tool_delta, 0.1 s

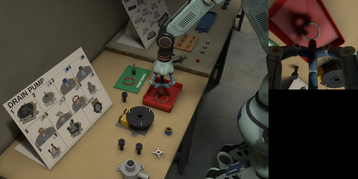R 129 882 1048, 0 100 0, -5 0 -100, 7, tips 0 -13 132, 8 4 132, -10 5 132. Base. Camera 976, 0 65 76, 100 -1 0

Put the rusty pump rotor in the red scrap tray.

R506490527501500500493t500505497i493496495m507496495 B500500500
